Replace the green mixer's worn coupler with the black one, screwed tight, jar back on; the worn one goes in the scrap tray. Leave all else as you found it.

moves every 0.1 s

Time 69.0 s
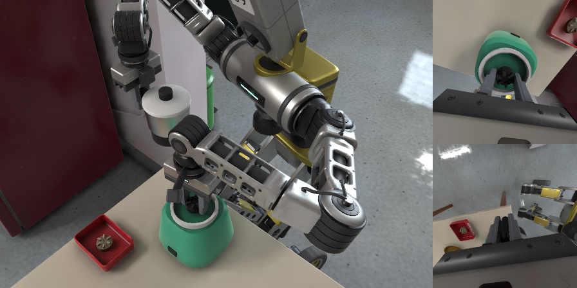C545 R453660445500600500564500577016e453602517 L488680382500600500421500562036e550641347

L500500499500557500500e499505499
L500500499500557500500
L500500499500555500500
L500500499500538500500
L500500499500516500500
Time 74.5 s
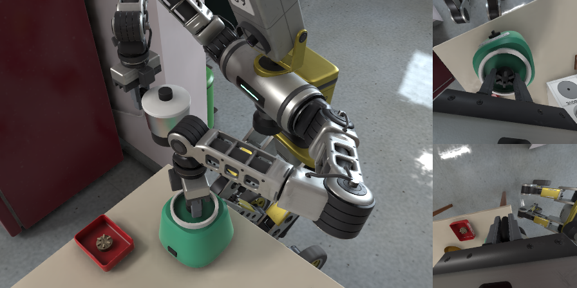C545 R453660445500600500564500577016e453602517 L488680382500600500518500402036e552632349

L501500500500557500500
L501500500500558500500e499506498
L501500499500558500500
L501500499500557500500
L501500499500557500500e499507498
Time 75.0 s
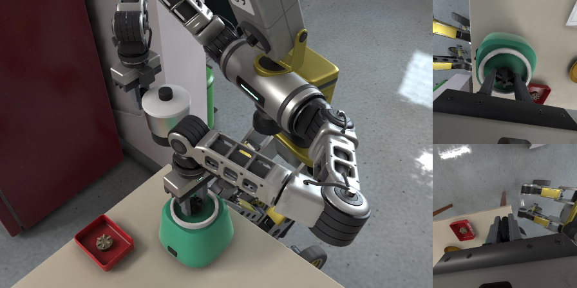C545 R453660445500600500564500577016e453602517 L488680382500600500423500436036e551636348

L501500499500557500500
L501500499500557500500
L501500499500557500500e499505499
L501500499500557500500
L500500499500557500500
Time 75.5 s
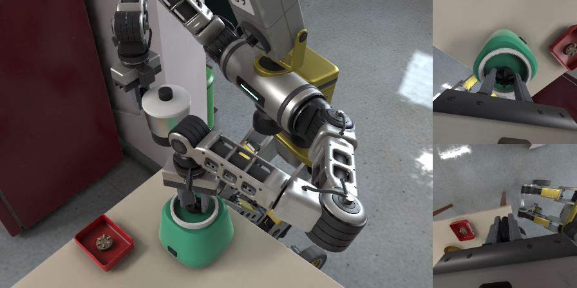C545 R453660445500600500564500577016e453602517 L488680382500600500406500534036e550639348

L500500499500557500500
L500500499500557500500e499505499
L500501499500557500500
L500501499500557500500
L500501499500556500500e499505499
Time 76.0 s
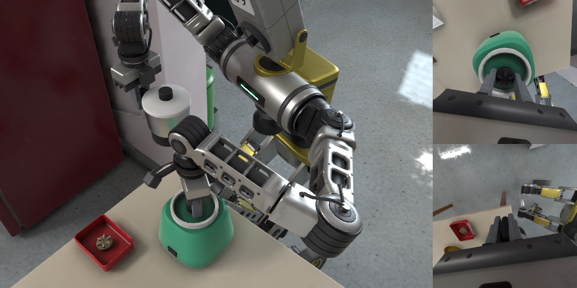C545 R453660445500600500564500577016e453602517 L488680382500600500482500598036e549643347

L500501499500539500500
L500500499500516500500
hold
hold
L500500500500500500511
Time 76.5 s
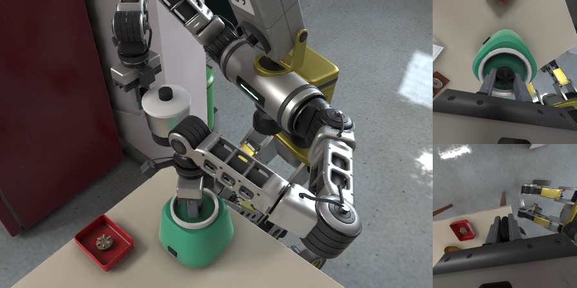C545 R453660445500600500564500577016e453602517 L488680382500600500507500600036e549644347

hold
hold
L500500500
L500500500500491500500
L500500500500469500500
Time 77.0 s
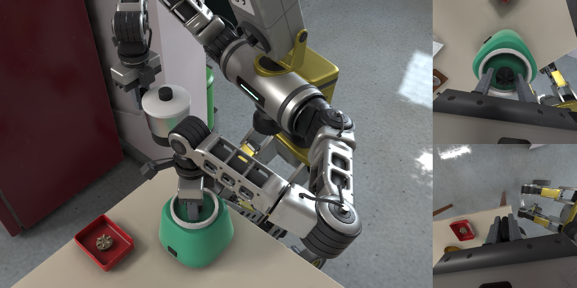C545 R453660445500600500564500577016e453602517 L488680382500600500497500600047e548643347

L500500500500451500500
L500500500500444500500e503492501
L500500500500443500500
L500500500500443500500
L500500500500443500500
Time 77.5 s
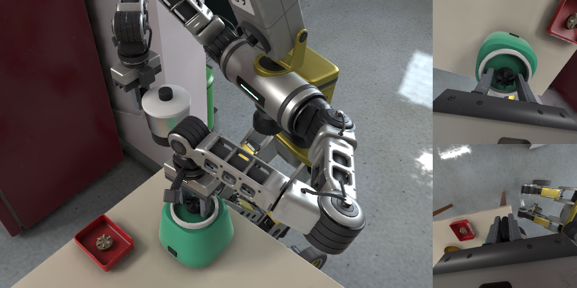C545 R453660445500600500564500577016e453602517 L488680382500600500413500549047e549641347

L500500500500443500500e503493501
L500500500500443500500
L500500500500443500500
L500500500500443500500
L500500500500443500500e503491502
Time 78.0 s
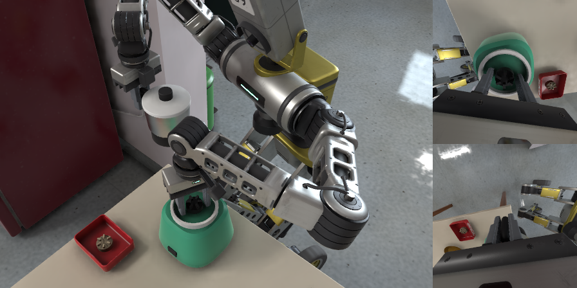C545 R453660445500600500564500577016e453602517 L488680382500600500414500449047e550638348

L500500500500443500500
L500499501500443500500
L501500500500443500500
L500500500500443500500e503492502
L500499500500443500500
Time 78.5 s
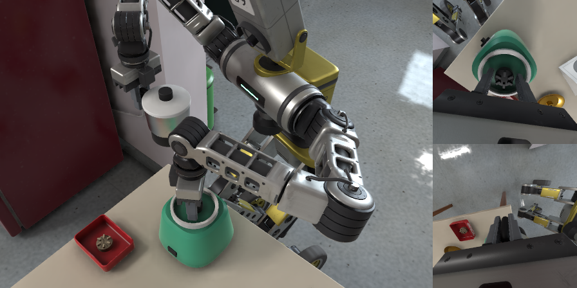C545 R453660445500600500564500577016e453602517 L488680382500600501501501400047e552634349

L500499500500443500500
L500500500500443500500
L500500500500443500500e502491503
L500500500500451500500
L500500501500473500500
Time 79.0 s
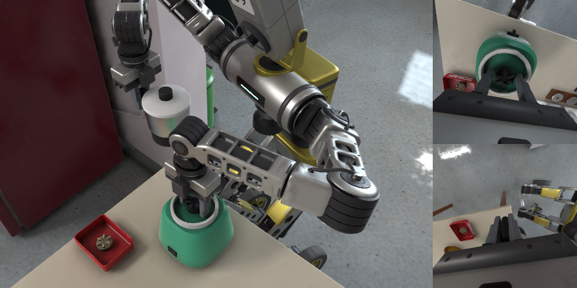C545 R453660445500600500564500577016e453602517 L488680382499600500582501443047e553630350

hold
L501500500500499499500
L501500500500500500460
L500500500500500500460
L500500500500500500460
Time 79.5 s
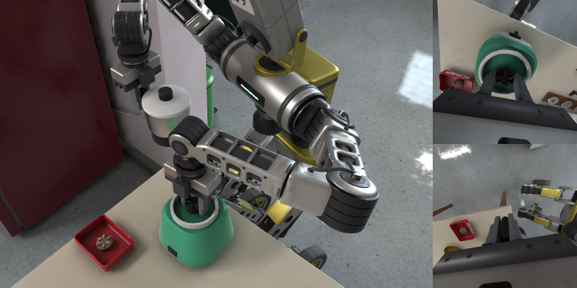C545 R453660445500600500564500577016e453602517 L488680382500600501583500445037e553629350

L500500499500500500490
L500500499500509500490
L500500499499530500490
L500500499499548500500
L500500499500556500500e499506498
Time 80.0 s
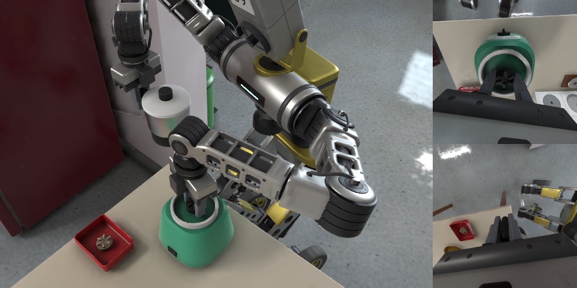C545 R453660445500600500564500577016e453602517 L488680382500600500547500412037e552631350

L500500499500557500500
L500500499500557500500
L500500499500557500500
L500500500500557501500e500505498
L500500500500558501500
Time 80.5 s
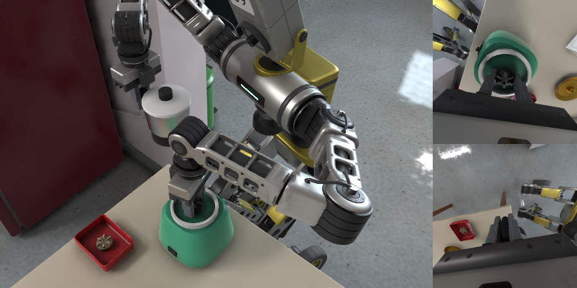C545 R453660445500600500564500577016e453602517 L488680382500600500447500415037e551635349

L500500500500558500500
L500500500500557500500
L500500500500557501500e499505499
L500500500500557501500
L500500500500557500500
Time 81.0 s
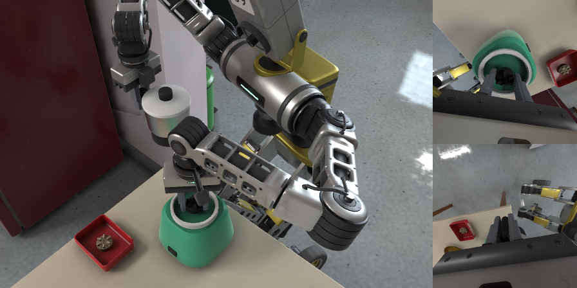C545 R453660445500600500564500577016e453602517 L488680382500600500400500503037e550638348

L500500500500552501500
L500500500500539501500
L501500500500527500500
L501500500500522500500e501499500
L501500500500522501500
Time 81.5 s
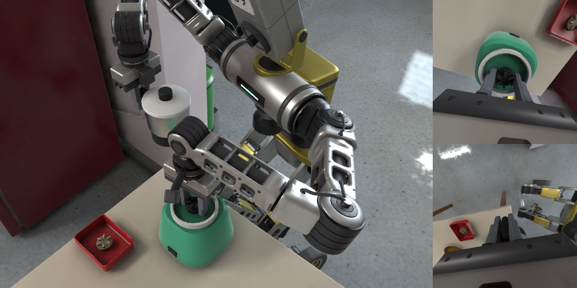C545 R453660445500600500564500577016e453602517 L488680382500600500420500560037e549641347

L501500500500522500500
L501500500500522500500
L501500500500522500500
L501500500500520500500
L500500500500497500500
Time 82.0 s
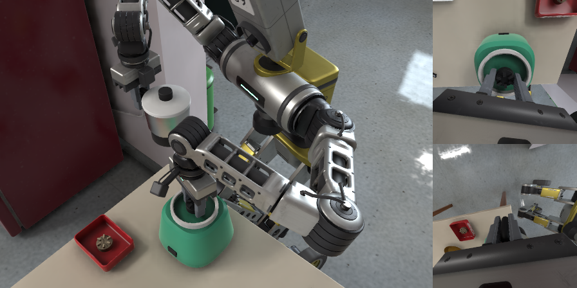C545 R453660445500600500564500577016e453602517 L488680382500600500444500583037e549642347

hold
hold
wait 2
L501500500500504500500
L501500500500508500500
L500500500500507500500
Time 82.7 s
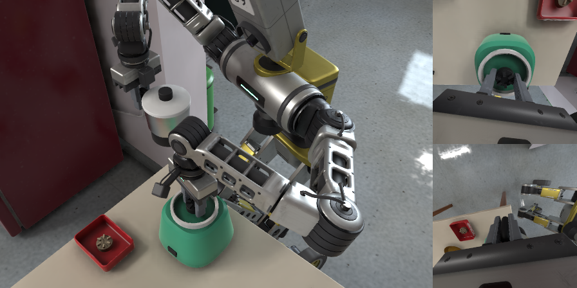C545 R453660445500600500564500577016e453602517 L488680382500600500440500580036e549642347

hold
hold
L501500500500501500518
hold
hold
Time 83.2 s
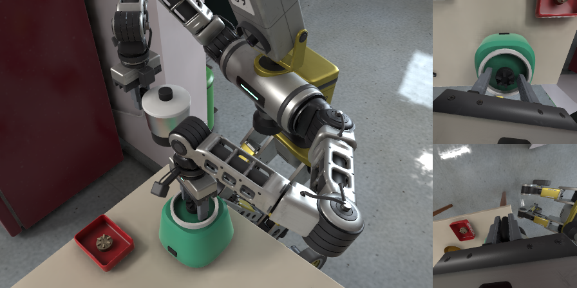C545 R453660445500600500564500577016e453602517 L488680382500600500443500582054e549642347

hold
L500498500
L500491500
L500481500
L501469500e501477506
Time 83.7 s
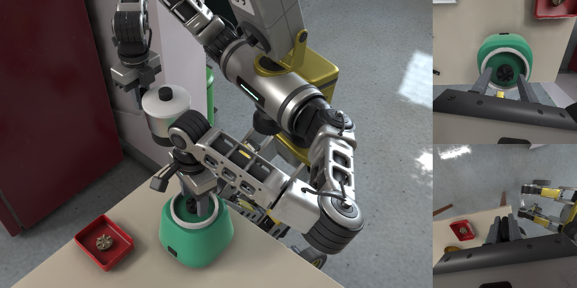C545 R453660445500600500564500577016e453602517 L488675382500600500443500582054e549641348

R501499499 L503461499e506468508
R503499492 L509461494e513468508
R506499483 L517468489500500499500e521474506
R510499471 L526477482e531484502
R513498463 L534483478e538494499
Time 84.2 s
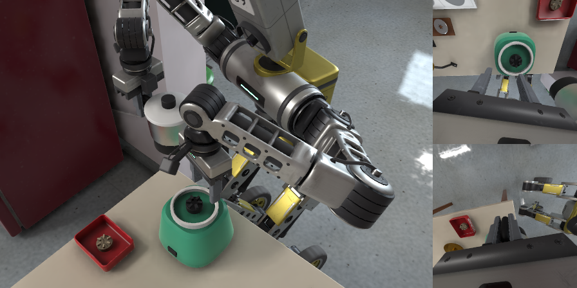C545 R456660436500600500564500577016e454601510 L497658377500600500443500582054e558627351

R515499456 L539489475e541504496
R515499454 L541492473e543507498
R515499454 L542493472e542511499
R515499454 L542492473e540511502
R515499456 L538493476e537505506
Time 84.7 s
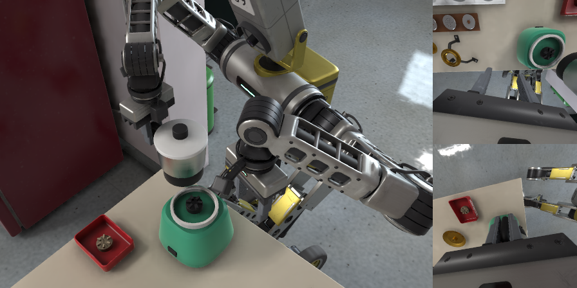C545 R465660412500600501564500577016e460601486 L519653363500600500443500582054e580631351

R514500459 L534494478e537498511
R512500465 L528495482e530495512
R510501471 L521496486e523495511
R506504480 L512497492e513496507
R503507490 L505498497e505498503
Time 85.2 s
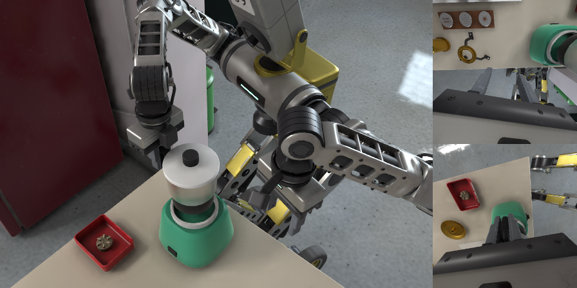C545 R470662397500600500564500577016e467607470 L531651356500600501443500582054e594630356

R500506497
hold
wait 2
R500500500
R500503500
R500504500
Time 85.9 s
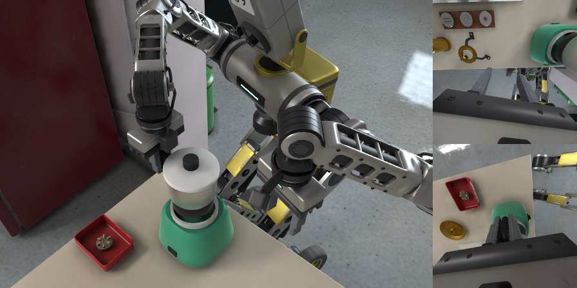C545 R470664397500600500564500577016e467608469 L531651356500600500443500582054e594629356

R501504500
R501505500
R500505500
R500504499
R500504500
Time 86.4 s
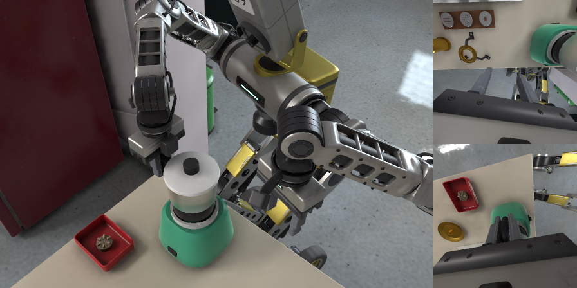C545 R470667397500600500564500577016e466608469 L530651356500600500443500582054e594629356

R500505500
R500505500
R500505500
R500505500
R500504500
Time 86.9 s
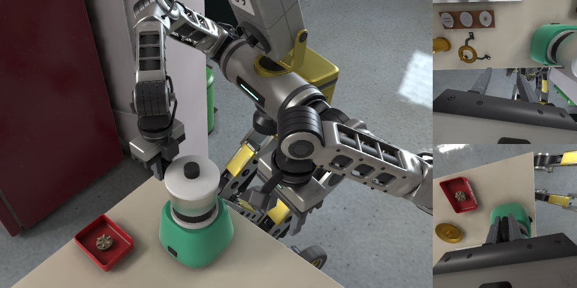C545 R470670397500600500564500577016e465609469 L531651356500600500443500582054e594629356

R500502500
R500501500
hold
hold
R500501500501500501534
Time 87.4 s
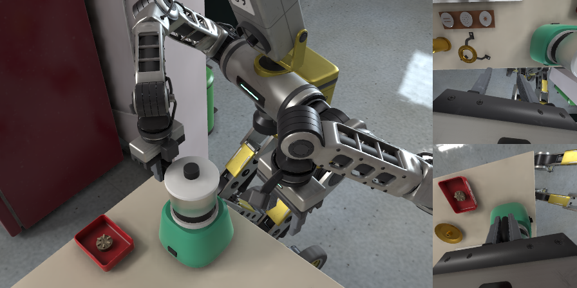C545 R470670397500600500564500577016e464609469 L530651356500600500443500582054e594629356

hold
hold
hold
R496497503
R491492508
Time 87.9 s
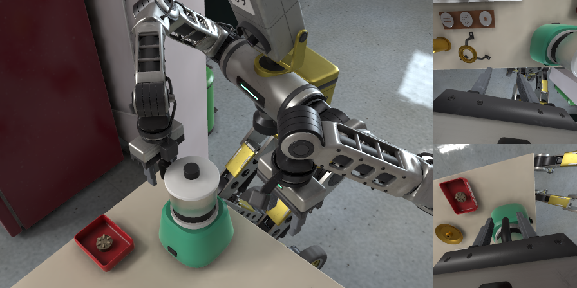C545 R469670398500600500564500577050e465609469 L531651356500600500443500582054e594629356

R483484515
R476476521
R473470523
R474467523e496490522
R478469519e499491517
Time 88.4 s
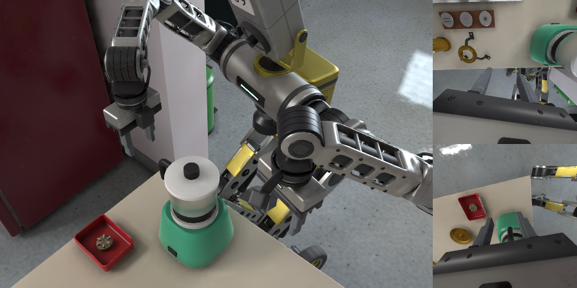C545 R457656408500600500564500577050e460605479 L530651356500600500443500582054e594630356

R484476514
R490486508
hold
hold
R500500500
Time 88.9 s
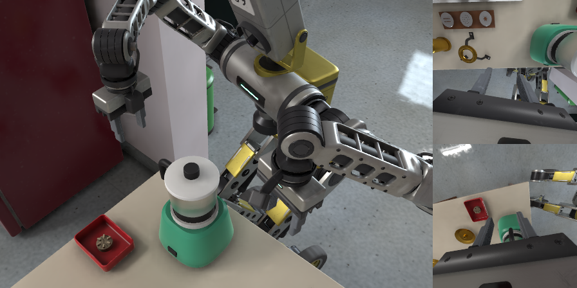C545 R453651411500600500564500577050e460604483 L531651356500600500443500582054e594629356

hold
hold
hold
hold
hold
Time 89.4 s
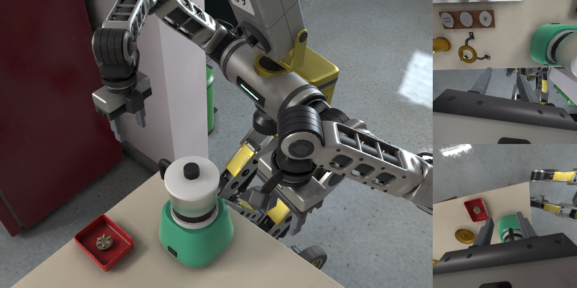C545 R453651411500600500564500577050e460604482 L531651356500600500443500582054e594629356

done
